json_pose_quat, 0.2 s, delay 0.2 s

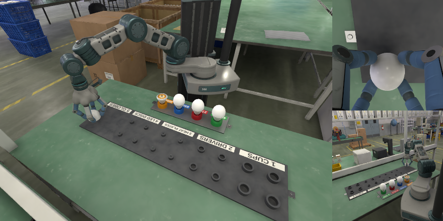R 318 -597 49, 0 -1 -100, 97 22 0, 53, tips 0 -36 157, 36 0 157, 0 36 157, -37 0 157. Base. Camera 926 -265 575, -75 3 -66, 7 100 -3
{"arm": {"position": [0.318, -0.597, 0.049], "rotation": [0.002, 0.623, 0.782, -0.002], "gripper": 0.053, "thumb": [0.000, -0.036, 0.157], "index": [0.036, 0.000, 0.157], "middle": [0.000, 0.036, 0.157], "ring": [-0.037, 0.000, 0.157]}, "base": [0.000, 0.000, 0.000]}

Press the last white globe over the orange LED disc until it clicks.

{"arm": {"position": [0.293, -0.505, 0.084], "rotation": [0.001, 0.623, 0.782, -0.001], "gripper": 0.039, "thumb": [0.000, -0.022, 0.152], "index": [0.013, 0.000, 0.148], "middle": [0.000, 0.013, 0.148], "ring": [-0.016, 0.000, 0.148]}}
